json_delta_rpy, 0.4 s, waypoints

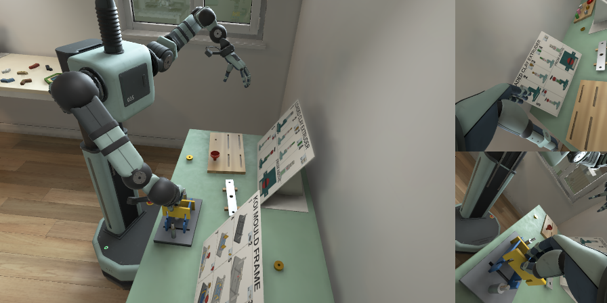R 445 -252 121, -1 2 -100, -33 94 2, 2, tips 13 35 104, 18 50 106, 3 50 105, -9 34 56. L 401 298 330, 0 0 -100, -100 0 0, 81, tips 13 10 103, 18 -89 104, 3 -89 105, -11 -90 102. Base. Camera 826 -723 792, -32 73 -60, 90 43 6

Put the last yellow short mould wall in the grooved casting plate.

{"right": {"position": {"x": -3.3, "y": -3.7, "z": -6.3}, "rotation": {"roll": -0.2, "pitch": -0.6, "yaw": 0.6}, "grip": 0.00, "thumb": {"thumb_x": -0.6, "thumb_y": 6.0, "thumb_z": -2.1}, "index": {"index_x": -0.3, "index_y": -4.0, "index_z": -1.2}, "middle": {"middle_x": 0.1, "middle_y": -2.9, "middle_z": -1.2}, "ring": {"ring_x": 0.0, "ring_y": 0.0, "ring_z": 0.1}}, "left": {"position": {"x": 0.1, "y": -0.2, "z": 0.0}}, "base": {"forward": -0.1, "left": 0.2, "turn_left": 0.0}}
